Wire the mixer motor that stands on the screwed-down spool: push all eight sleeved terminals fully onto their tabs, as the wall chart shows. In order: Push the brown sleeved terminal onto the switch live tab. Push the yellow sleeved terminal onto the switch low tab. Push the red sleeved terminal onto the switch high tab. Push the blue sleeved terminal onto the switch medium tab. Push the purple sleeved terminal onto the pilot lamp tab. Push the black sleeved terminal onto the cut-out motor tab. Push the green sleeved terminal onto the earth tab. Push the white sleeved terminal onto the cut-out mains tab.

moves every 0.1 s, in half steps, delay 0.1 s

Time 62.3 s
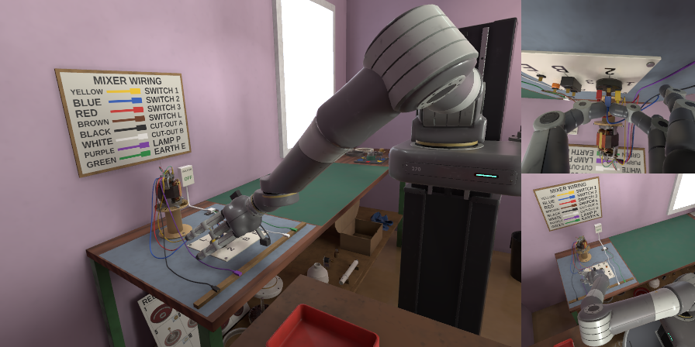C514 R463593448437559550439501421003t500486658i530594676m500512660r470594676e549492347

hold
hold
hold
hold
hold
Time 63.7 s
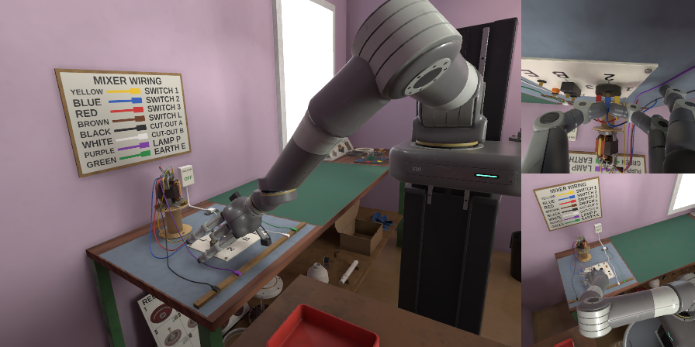C514 R463595447443568545439501421003t500486658i530594676m500512660r470594676e543479356

R500498500478500472500
R500498500481500475500
R500498502483500478500
R500500500483500478500
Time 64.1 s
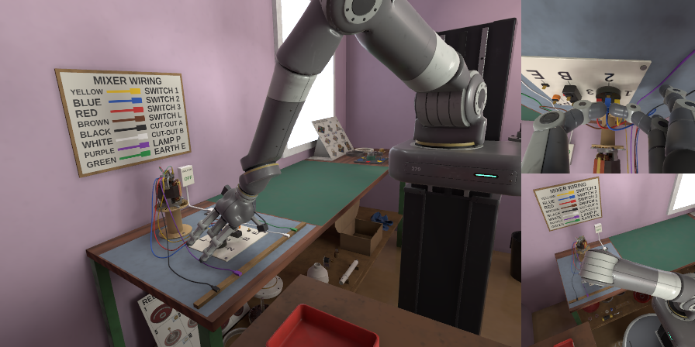C514 R464595447457583534439501421003t500485659i530594676m500512660r470594676e535456383

R498498502484500482500
R498498502485500484500
R498498500487500485500
R498498502486500482500
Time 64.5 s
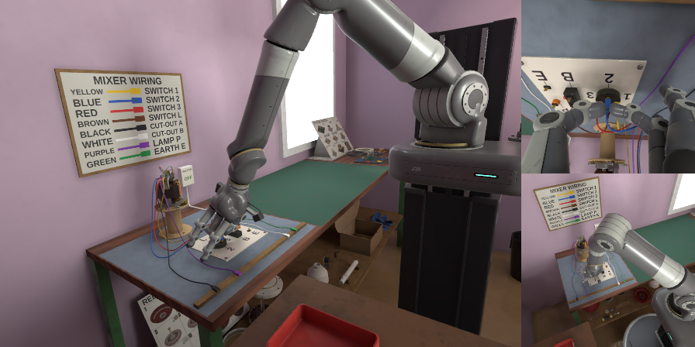C514 R464594447468591526439501421003t500486658i530594676m500512660r470594676e532446410

R500498502484500482500
R500498502484500482500e500500607
R500500502483502478500
R500502500479502477500
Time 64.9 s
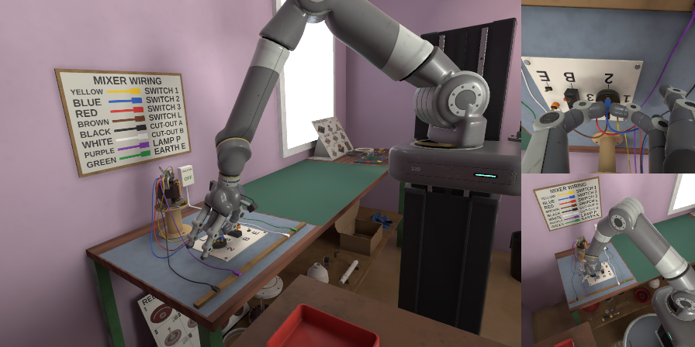C514 R464594447482597515439501421003t500486659i530594676m500511660r470594676e532446433

R498500502485500484500
R500502500
R502502498498500500500
R502502498
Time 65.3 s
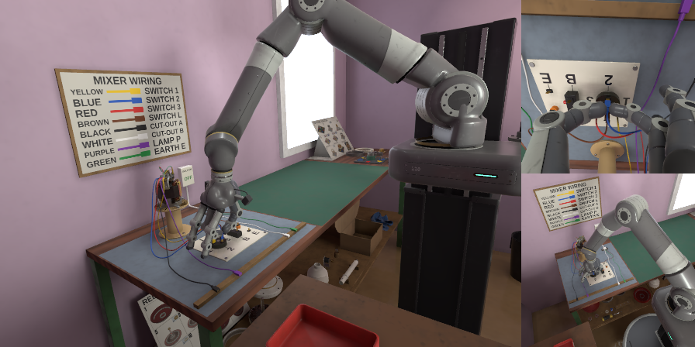C514 R463594447489599509439501421003t500486658i530594676m500512660r470594676e532448441

hold
hold
hold
hold
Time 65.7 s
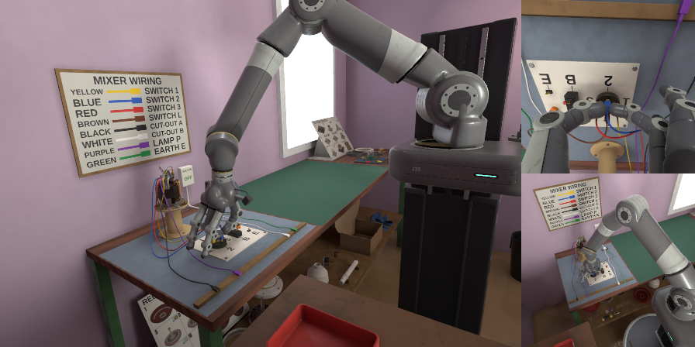C514 R463594447489599508439500421003t500486658i530594676m500512660r470594676e532448442

Rt500512492i500502499m500482489r500502499
R500504498t500515490m500477485
R500510498i500501500m500476484r500501500
R500514498t500516489
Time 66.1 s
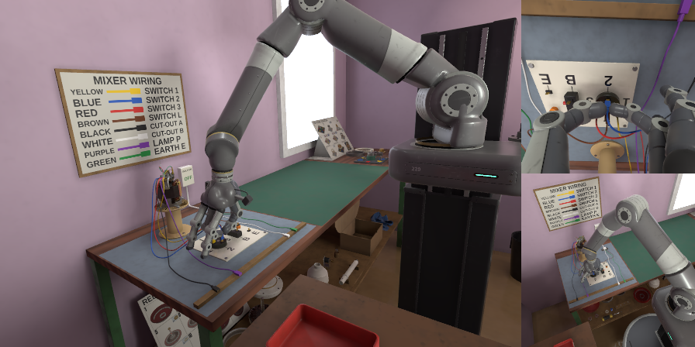C514 R463594447489599508439500421003t500486658i530596675m500512660r470596676e532448442

R500518498i500499501
R500522498
R502526498
R502528500
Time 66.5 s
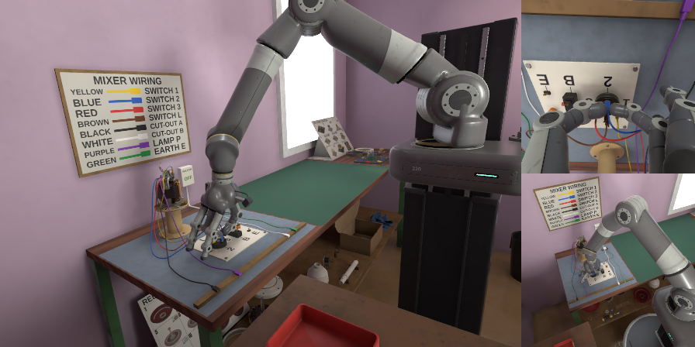C514 R463595447488599509439500421003t500486658i530595676m500512660r470596676e531449441

R502522500
hold
R500514498
R500506498
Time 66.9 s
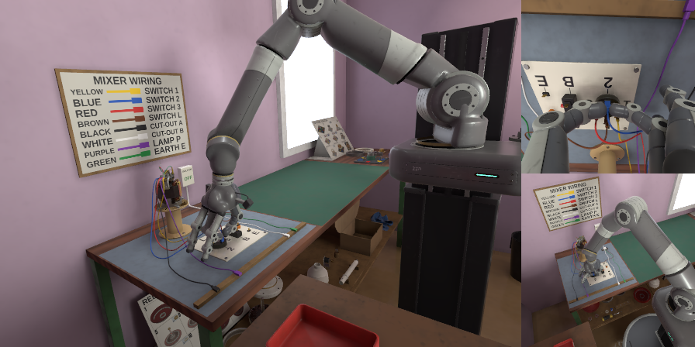C514 R463596447488599509439500421003t500485657i530595676m500512660r470596676e531449441

R500500498
R500496500
R500494500
hold
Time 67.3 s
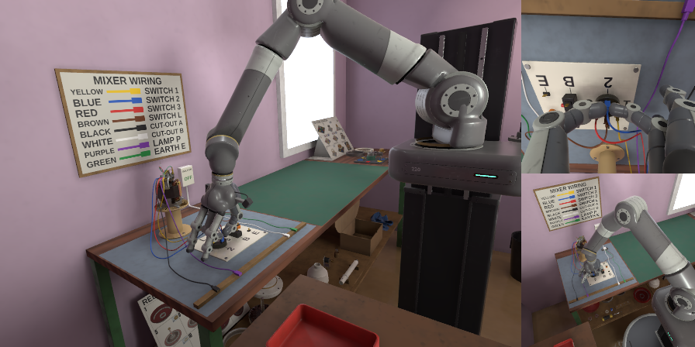C514 R463596447489599508439500421002t500486659i530595676m500511661r470596676e531449442

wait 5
Rt500508495m500487492
Rt500500499m500499500
Rt500498500m500501500
Rt500497500m500503500
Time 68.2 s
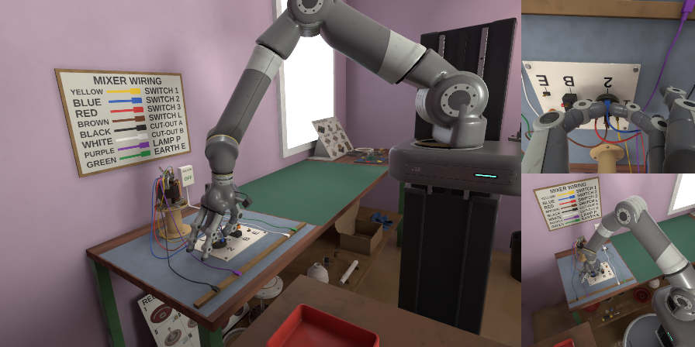C514 R463595447489599508439500421003t500485659i530595676m500511661r470596676e531449442

Rt500496500m500504500
R502502498t500498500i500511494r500511494
Ri500519489m500502499r500517491
Rt500501499i500520488r500519489
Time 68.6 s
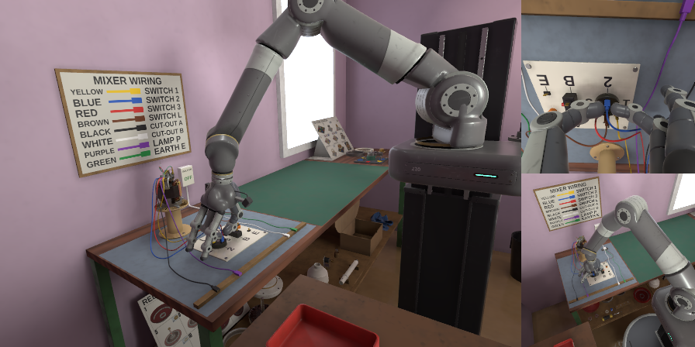C514 R463595447489599508439500421009t500482659i530603672m500515661r470604672e532449441

Ri500519487m500500499r500516489
Rr500510492
Ri500508493r500509492
Ri500504496r500506494
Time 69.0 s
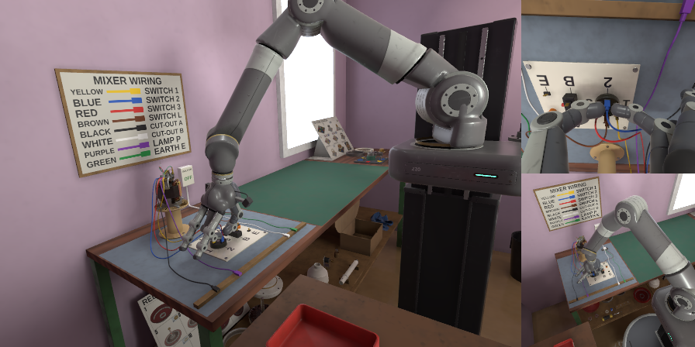C514 R463595447489599508439500421009t500483658i530622659m500515660r470620661e532449441

Ri500503498
R502496498r500503498
R510486494
R520474486
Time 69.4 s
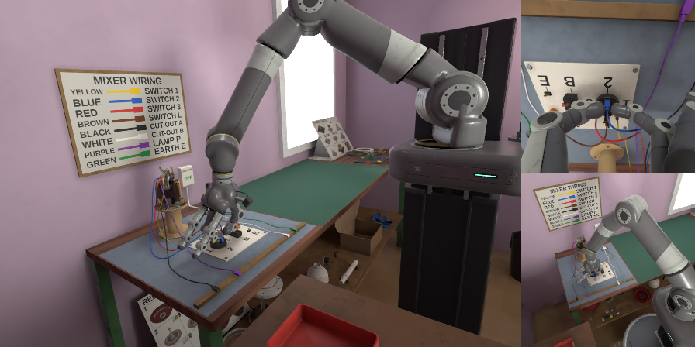C514 R464594446489599508439500421009t500483658i530625657m500515660r470626656e532447441

R528464478
R540452470
R554436463
R546444468498524502500
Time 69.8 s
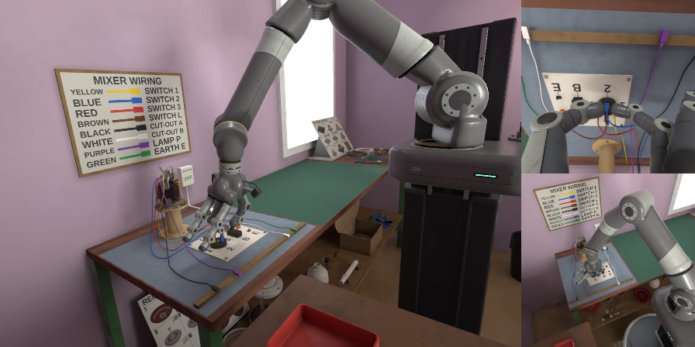C514 R473583440488599508439500421009t500483658i530624658m500515660r470625657e542436437

R522472483493564505500
R503496497488590506500
R498504500488598506500
R500500500488598508500
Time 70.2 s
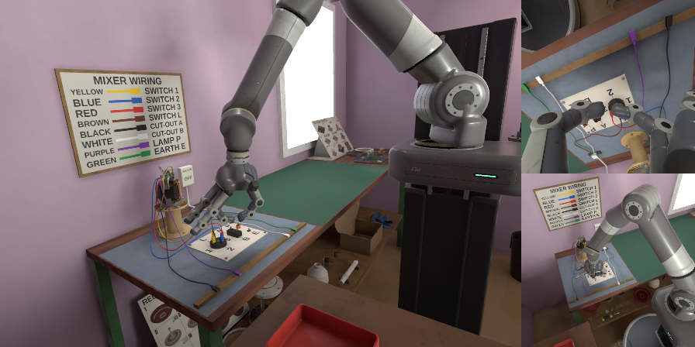C514 R476580438489599508405492471009t500483658i530624658m500515660r470625657e544433429

R500498500490598508500
R500500500490598508500
R500502500490598508500
R500500500490598508500
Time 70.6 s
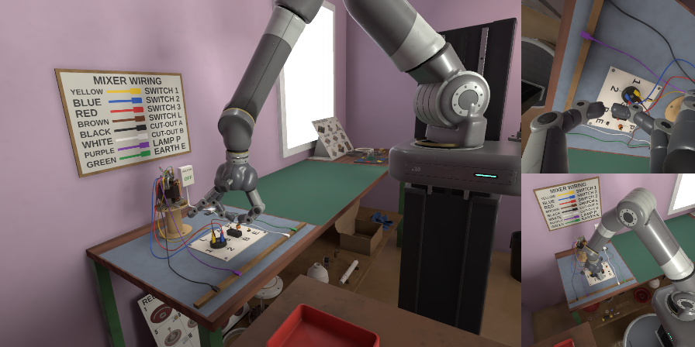C514 R476580438489599509413487547009t500483658i530624658m500515660r470625657e543434421

R500498500490596510500
R500500500490596510500
R500500500490598508500
R500500500490598508500
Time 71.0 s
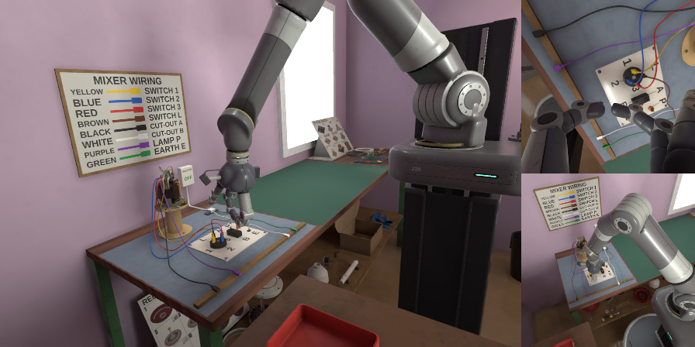C514 R476580438489599509471489595009t500483658i530624658m500515660r470625657e543435412

R500500498490596508500
R500500500490596508500
R500500500490598510500
R507492485490574500500
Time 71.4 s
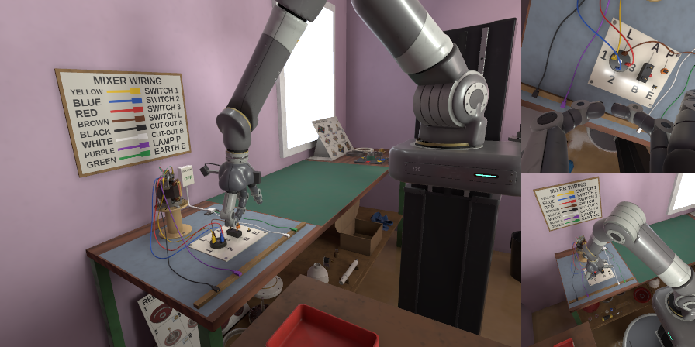C514 R476580438489599508546498589009t500483658i530624658m500515660r470625657e542437403

R519478461485534484500
R518484440483506476500
R507504426482498471500
R495526421480498469500e456546502
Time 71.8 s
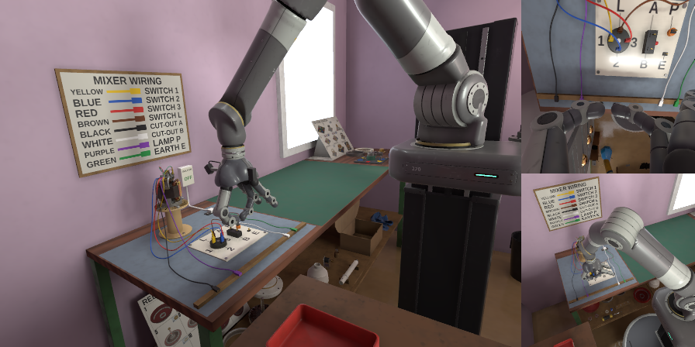C514 R479577425505600497560499580009t500483658i530624658m500515660r470625657e541440399

R490538428480498469500
R488542444480498471500
R487544456480498473500
R490540471483498478500
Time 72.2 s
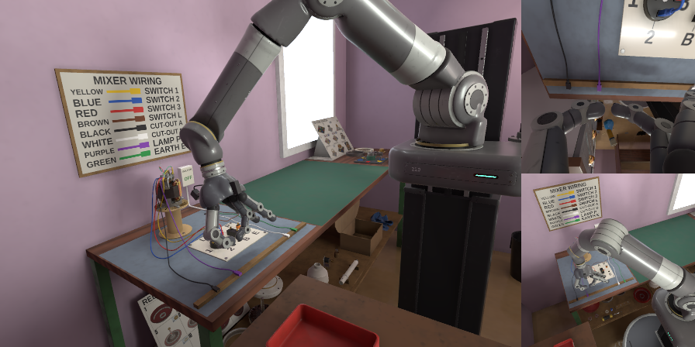C514 R477586411527595484559497581009t500483658i530624658m500515660r470625657e529455401

R495532485
R499520494
R501508496
hold
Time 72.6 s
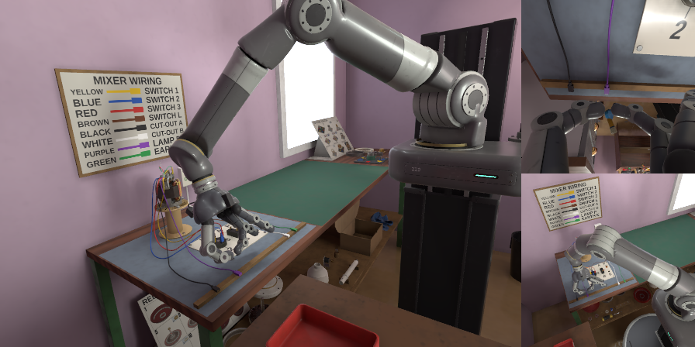C514 R477591409532593480558497581009t500483658i530624658m500515660r470625657e525460402

hold
hold
R500500500
hold
hold
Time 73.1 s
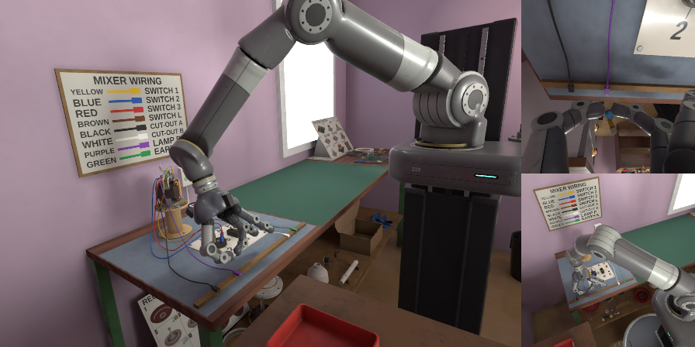C514 R476591409532593480558498581009t500483658i530624658m500515660r470625657e525460402

hold
R500524500500502500500
R498546500500504500500
R498544500
R500528500
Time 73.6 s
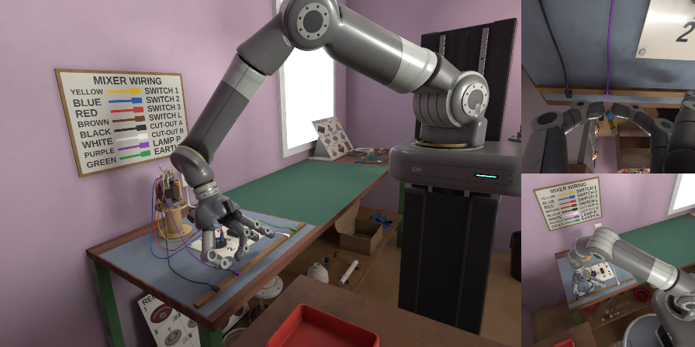C514 R476598409532593480560497580009t500483658i530624658m500515660r470625657e522465403

R502516500
R500510500
hold
hold
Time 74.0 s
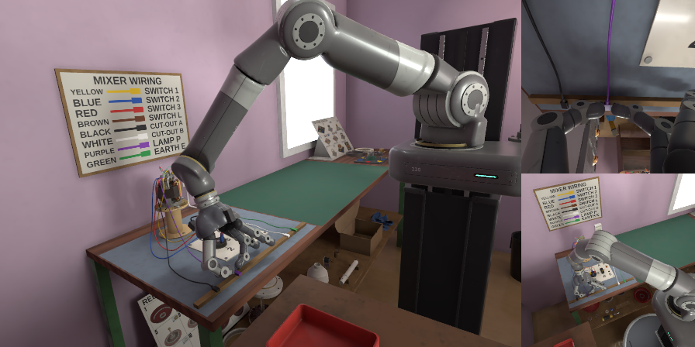C514 R476601409532593479560497580009t500483658i530624658m500515660r470625657e521467403

Rt500504500m500496500
Rt500505500m500495500
hold
Rt500504500m500495500
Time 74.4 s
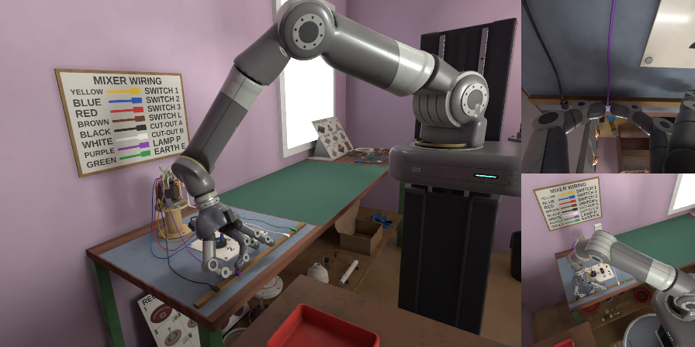C514 R476601409531593479560498580003t500486658i530624658m500512660r470625657e521467403

Rt500501498m500496497r500499501
Rt500504497i500496503m500491495r500495504
Rt500506495i500492507m500488492r500491507
R500494500i500490508r500492507
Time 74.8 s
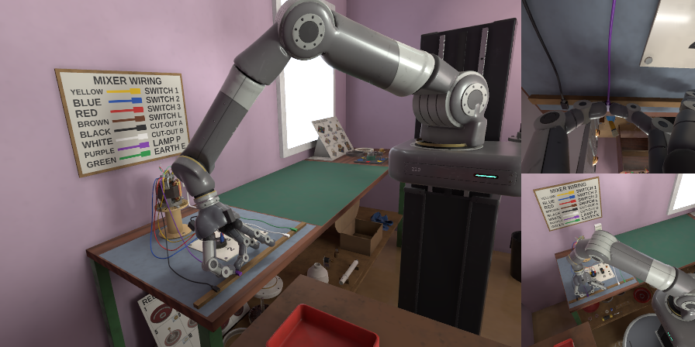C514 R476601409531593480560498580003t500486658i530621660m500512661r470622660e521467403

R500486500t500508496i500492506m500488493r500492506
R500474500i500494505r500492506
R502466500i500494504r500492506
R500466500r500492505
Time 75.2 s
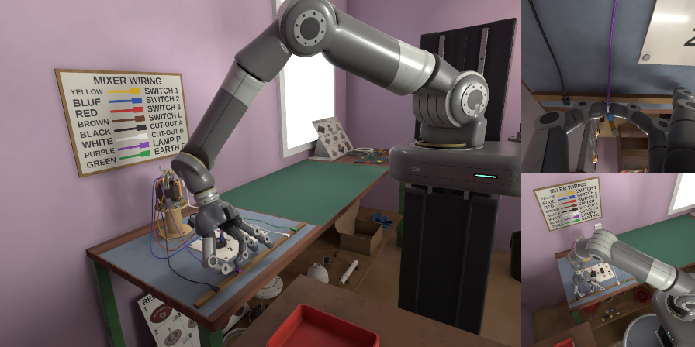C514 R476597409531593480560498580003t500486658i530612668m500512660r470612667e523463402

R500474500i500497502r500493504
R500484500r500497502
Rr500495502
hold
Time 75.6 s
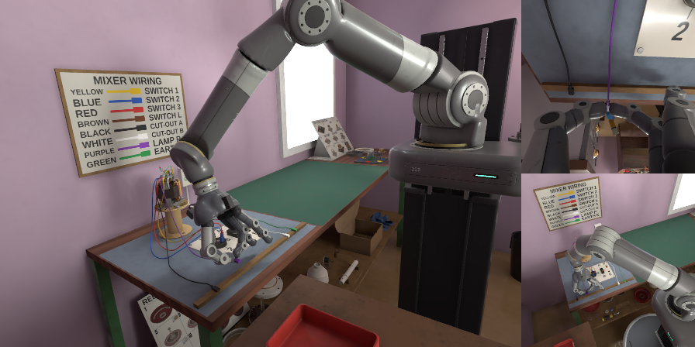C514 R476592409531593480560498580003t500486659i530605672m500512660r470606671e524461402

hold
Rr500495502
Rr500494503
hold
hold
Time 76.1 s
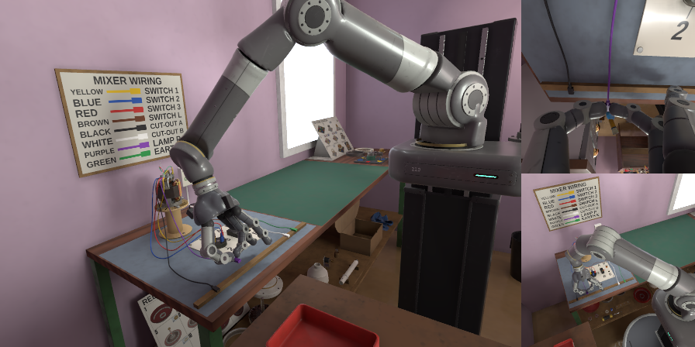C514 R476592409531593480560498580003t500486659i530605672m500512660r470597675e524461402

R502474509508500512500
R503450521517500524500
R506440545520498529500
R506448571522498530500
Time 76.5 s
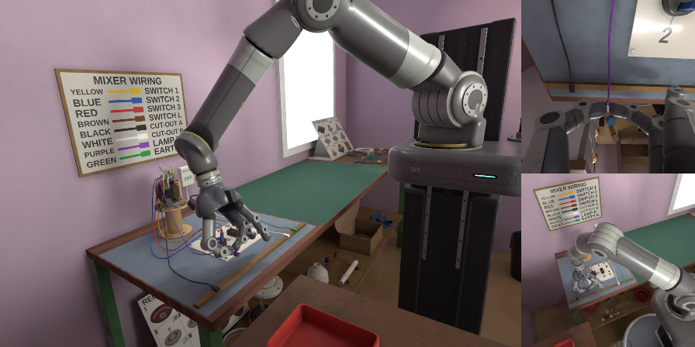C514 R477585413520597487560499580003t500486659i530605672m500512660r470595676e533449399

R504462591520500527500
R504474597520500527500
R504486599522498528500
R502496601522498528500
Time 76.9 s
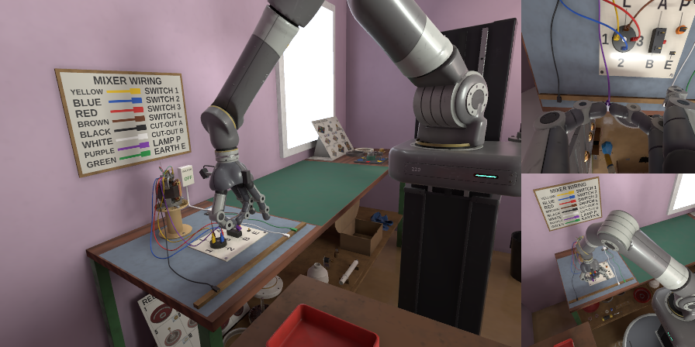C514 R477578434498600502559499580003t500486659i530605672m500512660r470595676e542438401

R499504604522500530500e510478537
R500512600520500529500e503484552
R499516586519500525500e495492556
R496518571516500520500e492498560
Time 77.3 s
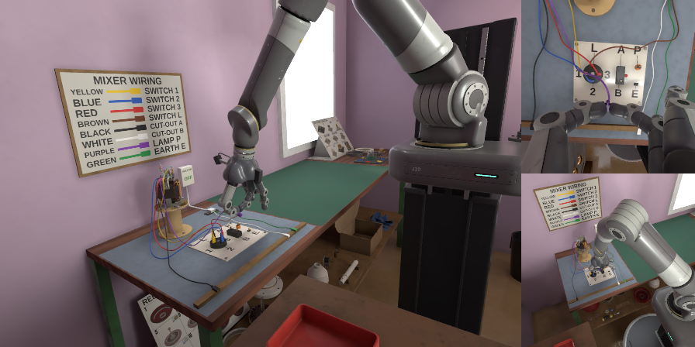C514 R477579456477596517559500581003t500486659i530605672m500512660r470595676e543435412

R494520562514500520500
R495526558514500520500
R494528552514498520500e490512588
R492530545514498520500
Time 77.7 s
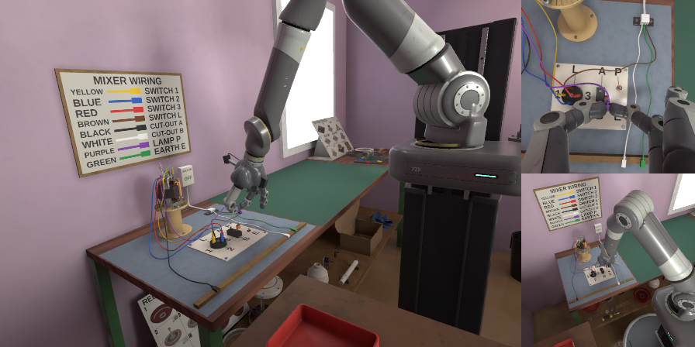C514 R475583468465590526559499581003t500486659i530605672m500512660r470595676e541435424

R487534538517500524500
R489540532518500529500
R490536518520498531500
R494528509518498529500
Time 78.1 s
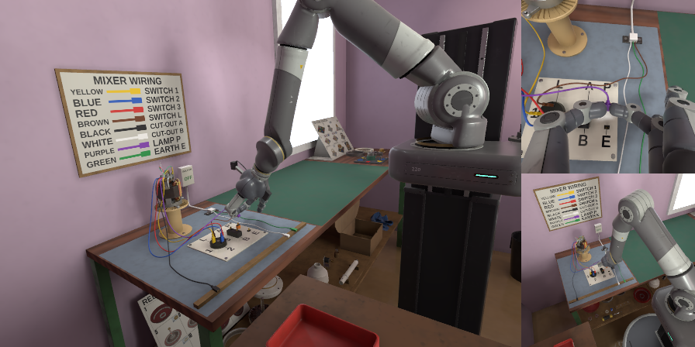C514 R472591479448577538558499581003t500486659i530606672m500512660r470595676e534445441

R498516500512500519500
R498506498
hold
hold
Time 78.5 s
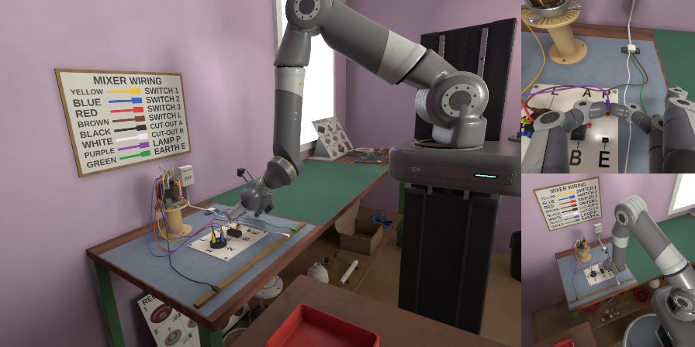C514 R472593479440567543558500581003t500486659i530606672m500512660r470595676e531450442

hold
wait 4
R502506498
R502510498500498500500
R500510498
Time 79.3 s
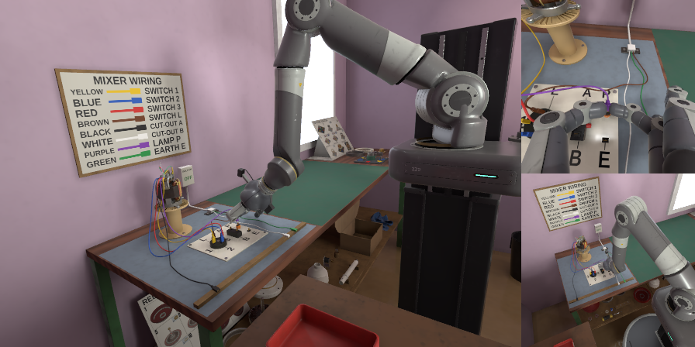C514 R472594479440568543558500581003t500486659i530606672m500512660r470595676e530451442

R500506500
R505504497498500498500
R507504495497500495500
R507502497489500485500
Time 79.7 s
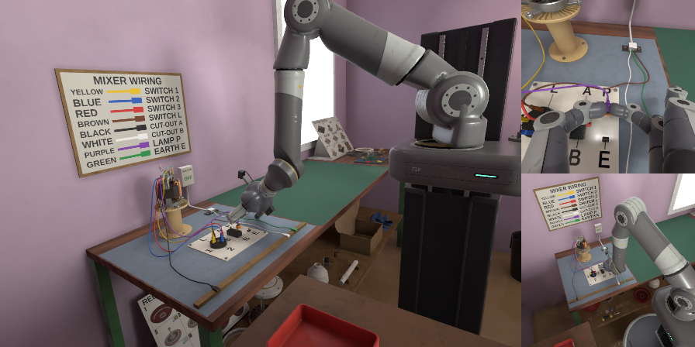C514 R472595479440568542557500582003t500486659i530606672m500512660r470595676e530451442

R504500499483500476500
R502500500480500471500
R502500498478500470500
R500498500480500471500
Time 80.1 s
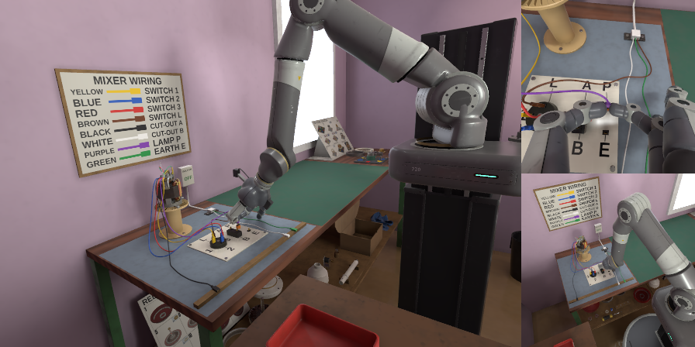C514 R473595478454582533558500582003t500486659i530606672m500512660r470595676e535444442

R500498502480500471500
R500498500478500470500
R498498500478500470500
R498500502480500471500t500508494m500489494
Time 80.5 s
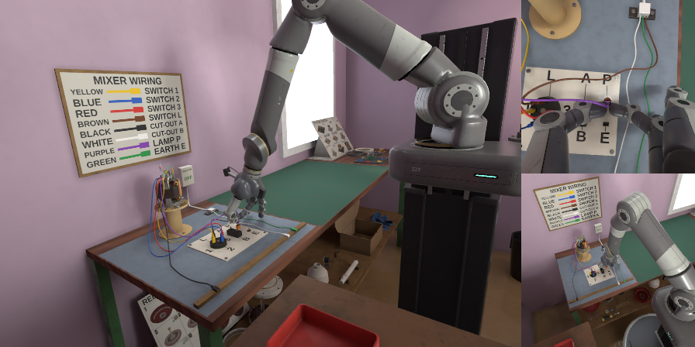C514 R473595478473595518557500582003t500486659i530606672m500512660r470595676e534445437

R498500502482500473500
R500500500488500483500
hold
hold
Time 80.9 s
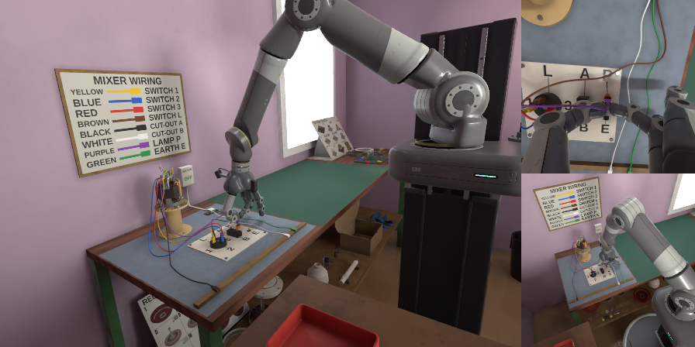C514 R473595478489599508558500582003t500486658i530606672m500512660r470595676e531449437

hold
hold
hold
hold
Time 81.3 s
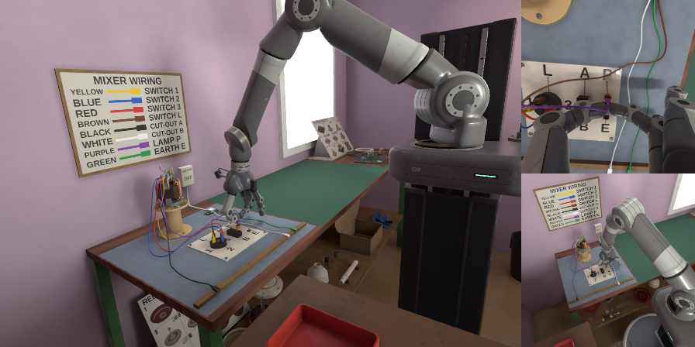C514 R473595478488599508558500582003t500486658i530606672m500512661r470595676e531449437

R500502500t500512492i500504498m500482490r500502499
R500504500t500515489m500477485
R500510500i500502498m500476485r500501499
R500514500t500516489i500499501r500499500
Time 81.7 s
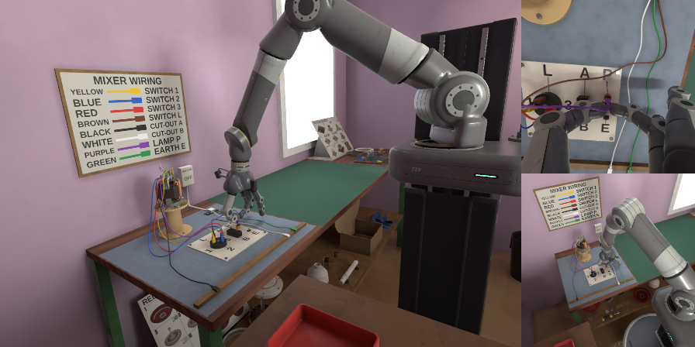C514 R473595478488599508558500582003t500486658i530608670m500512661r470596676e530449437

R500518498i500495503
R500524498
R500526498t500515490i500498501m500475483
R500526500i500499501
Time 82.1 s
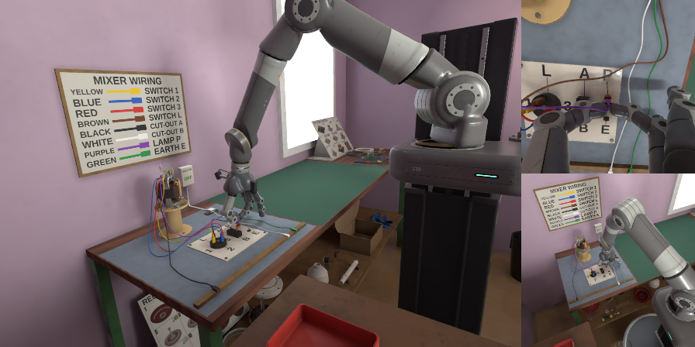C514 R473596478488599508558500582003t500486658i530604672m500512660r470595676e530450437

R500522500i500498501m500475484
R500520500t500515491i500499500
R500514500i500502498
R500506500i500500499
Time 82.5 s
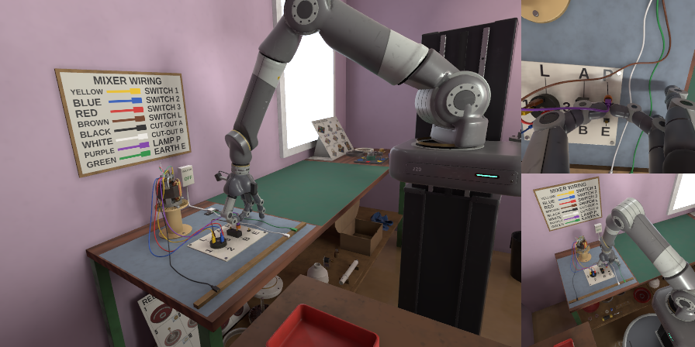C514 R473597478488599508558501582003t500486657i530602674m500513659r470595676e530450437

R500500500i500496502
R500494500
Ri500494503
R500496500
